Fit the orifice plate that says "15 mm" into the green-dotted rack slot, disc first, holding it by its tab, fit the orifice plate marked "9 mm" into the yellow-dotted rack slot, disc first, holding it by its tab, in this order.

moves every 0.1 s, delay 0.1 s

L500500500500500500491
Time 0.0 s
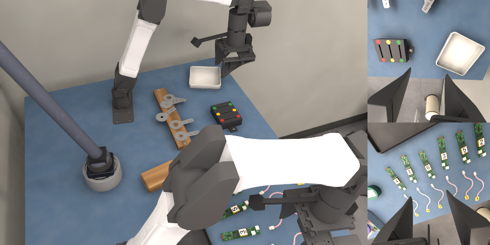C546 R554658321498600501485499599075 L531660466500600499484501599075

L491498495501504502500
L478494487501510506486
L462495476502518511500
L444499465502527517488
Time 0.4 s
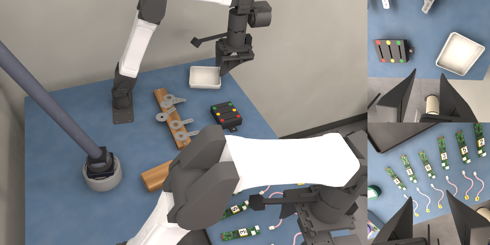C546 R554658321498600501485499599075 L529660465497600499488501599055

L434506461501532523500
L431516465501533528491
L439526475501529528500
L452532486501524525500
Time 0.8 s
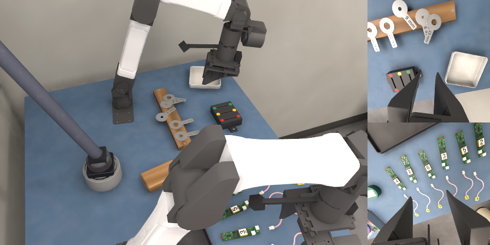C546 R554658321498600501485499599075 L511664453474597503517501599034

L465531494501518520500
L476528499501512516500
L485523501501508512500
L492517502
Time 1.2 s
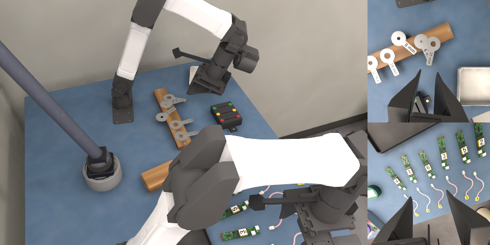C546 R554658321498600501485499599075 L504670452461592507526504596034

hold
hold
hold
L496507501499500499500
L493509501497499498500
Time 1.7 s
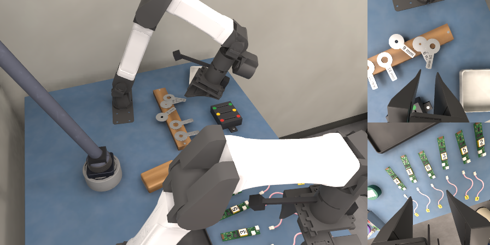C546 R554658321498600501485499599075 L504671452460591508528504596034

L491514501497498497500
L492518501
L494522501497499498500
L495525501497499499500
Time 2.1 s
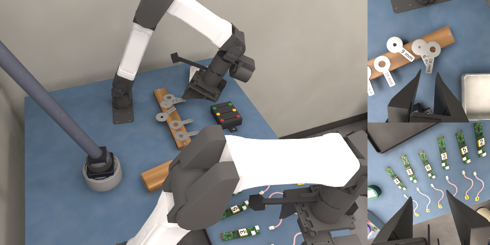C546 R554658321498600501485499599075 L500675452458591507527505596034

L497524501498499500500
L498521500
L499517500
hold
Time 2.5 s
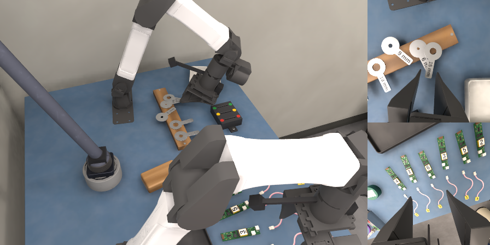C546 R554658321498600501485499599075 L499679453459591506526506596034

hold
hold
L498507500499500502466
hold
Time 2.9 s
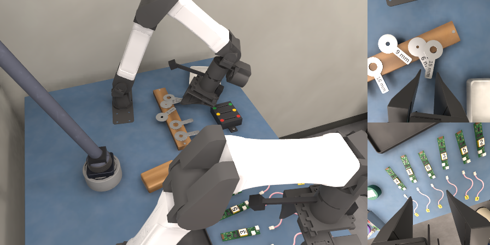C546 R554658321498600501485499599075 L500680453460591506526506596034

hold
hold
L498503499498500501500
L502490498497500497500
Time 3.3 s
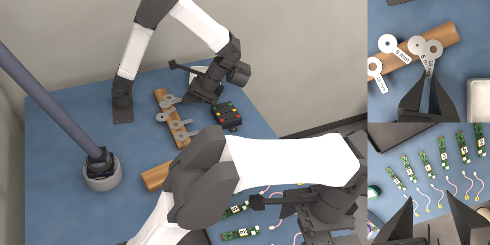C546 R554658321498600501485499599075 L500680453459591506527506596014

L507474496494501493500
L512461493487503488500
L518450490478506482500
L526447487470509476500
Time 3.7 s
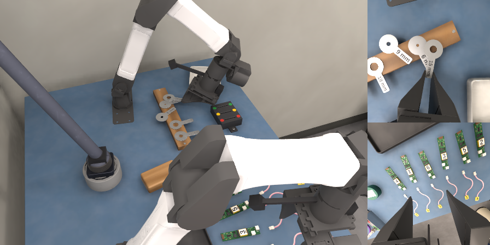C546 R554658321498600501485499599075 L502676452465594501528509595014

L529453485464513473500
L529462483462517473500
L529469481461521472500
L532472481461523469500
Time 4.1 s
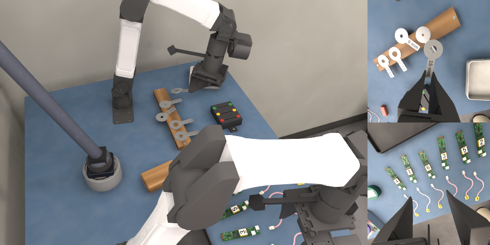C546 R554658321498600501485499599075 L508666449483596477540528587014

L535472481462524466500
L535475481463523463500
L534477481464522462500
L535477482467522459500
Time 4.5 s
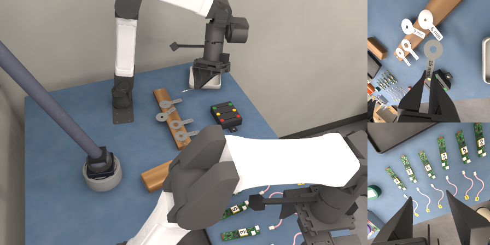C546 R554658321498600501485499599075 L514662447496589454558540571014

L536477484469521457500
L536476486471519455500
L536476489474518454500
L535477491477516455500
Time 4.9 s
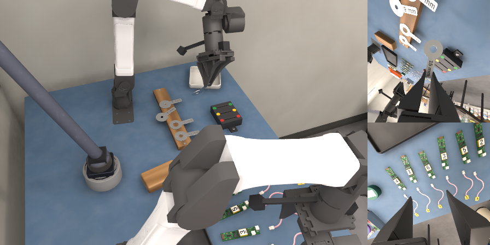C546 R554658321498600501485499599075 L522658444512573433579534552014

L533480493480513457500
L529490495483511463500
L524501496485508469500
L519508497488506476500
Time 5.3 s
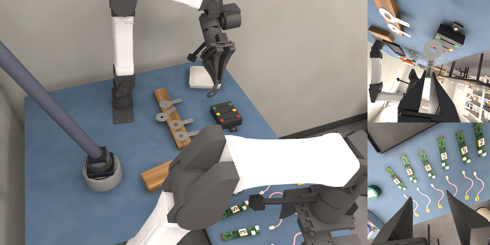C546 R554658321498600501485499599075 L529655443524555420591516539014

L514511497491505482500
L510511498
L508508498495502492500
hold
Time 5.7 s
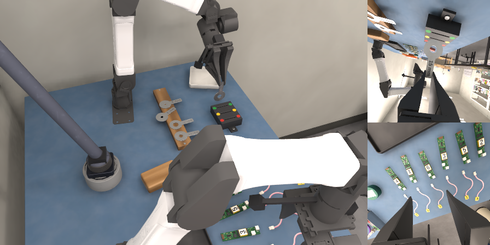C546 R554658321498600501485499599075 L532657442528546416594505534014

hold
L503509499496501498500
L502516498495501499500
L501521498494500500500
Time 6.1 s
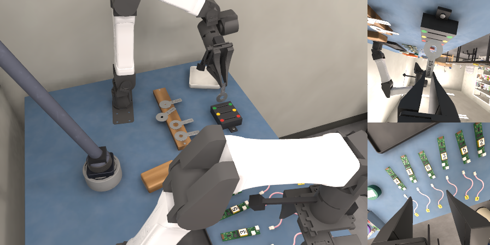C546 R554658321498600501485499599075 L533657442529544415594502533014

L500523497494500501500
L501514493495500499500
L503504490497501496500
L503502489499502496500
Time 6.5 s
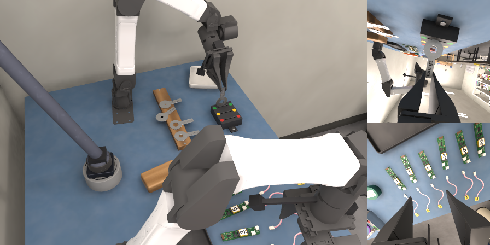C546 R554658321498600501485499599075 L533662441528541413595503532014

L503501490
hold
hold
hold
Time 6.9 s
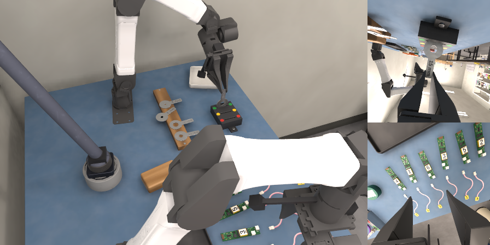C546 R554658321498600501485499599075 L533663440529541413595503532014

hold
L497506497497501500500
L493514500496501503500
L493519501495501503500
L493522501494501503500
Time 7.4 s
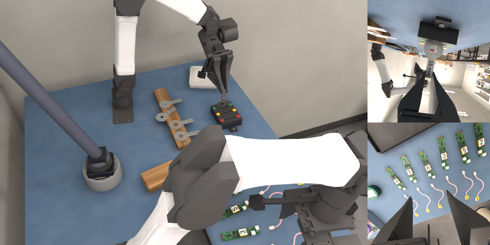C546 R554658321498600501485499599075 L533664441529541413595502532014

L493521500493502503500
L493518499
hold
hold
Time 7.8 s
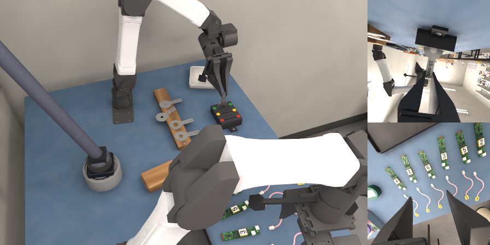C546 R554658321498600501485499599075 L533666441528536411595503531014

hold
L496507499500500502500
L499501499501500501514
L499500499
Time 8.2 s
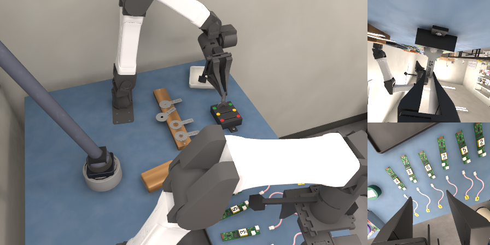C546 R554658321498600501485499599075 L533666441528535411595503531028

hold
L500500500501500500500
L499498500501500501500
L495489501503500504500
L488479501505499509500
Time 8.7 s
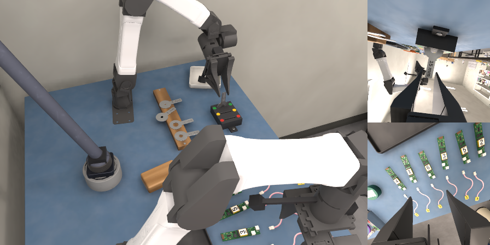C546 R554658321498600501485499599075 L533666441528535411595504531028

L478475499508498519500
L467474496511496528500
L453481491513494539500
L439493486514491548500
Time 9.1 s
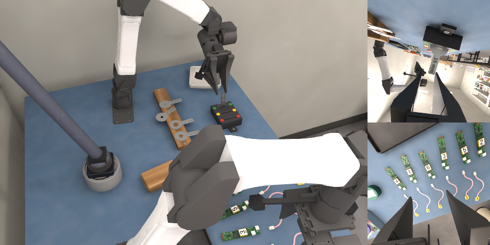C546 R554658321498600501485499599075 L530662441525542413594512532028

L434501486516486554500
L434504489519483554500
L436503491522479553500
L438501494525475550500
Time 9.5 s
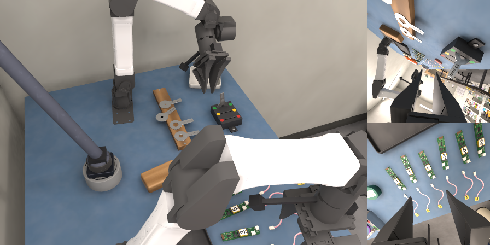C546 R554658321498600501485499599075 L514660436510561421578544544028

L443500496527472547500
L446499499529468544500
L450500500531465540500
L453501501532462537500
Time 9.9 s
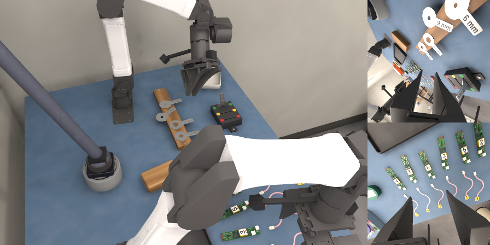C546 R554658321498600501485499599075 L503660434501576435554555564028

L457502502534459532500
L462503503535457528500
L466504505535454523500
L471506507535452518500
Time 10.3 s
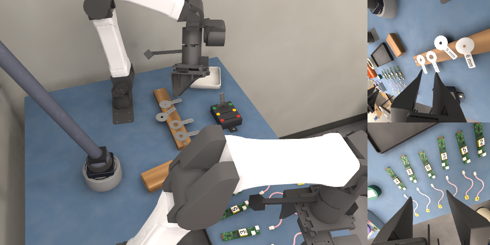C546 R554658321498600501485499599075 L492659433495591458515542590028

L476508509534450512500
L481509510533449507497
L490511510531448500497
L498513510528448495500
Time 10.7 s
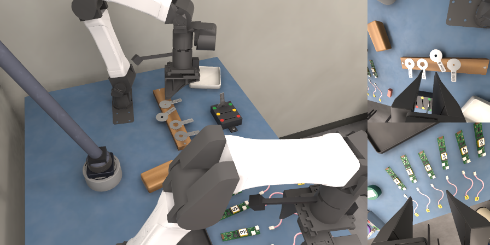C546 R554658321498600501485499599075 L487661434497598479483520596025

L503514511525450491500
L507516512522453488500
L510518512518458487500
L511521512515464487500
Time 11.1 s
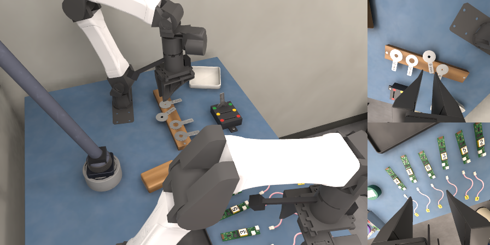C546 R554658321498600501485499599075 L486663436506600500449503586025

L509525511512472492500
L508527511509479496500
L507523509507486498500
hold
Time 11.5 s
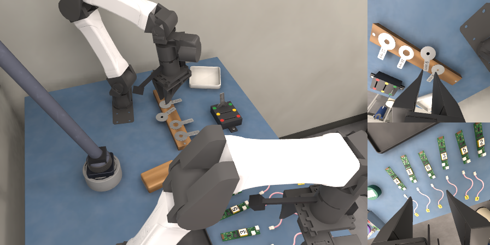C546 R554658321498600501485499599075 L487669438511599512430499571025

hold
hold
L503513504502499500500
L501520505502501502500
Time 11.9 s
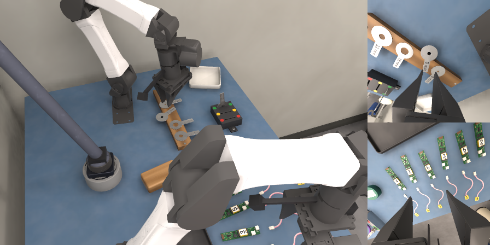C546 R554658321498600501485499599075 L488671439511598515427498568025

L501526505
L502528505
L504525505501501500500
L506520504
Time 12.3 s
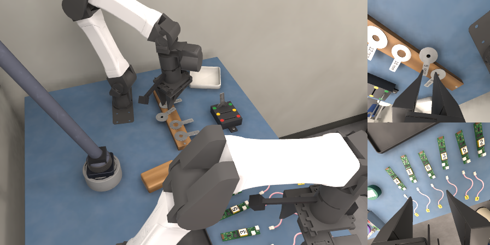C546 R554658321498600501485499599075 L488677440508598516427495568025

hold
hold
L503507502
hold
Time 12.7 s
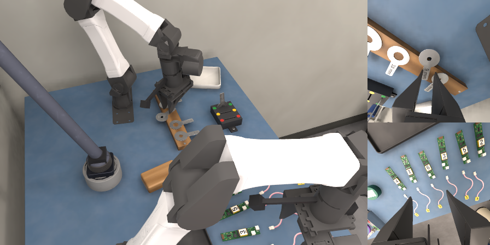C546 R554658321498600501485499599075 L489679440510598515427497569025

hold
L499506500499498500500
L499507497497497500500
L498509496497496501500
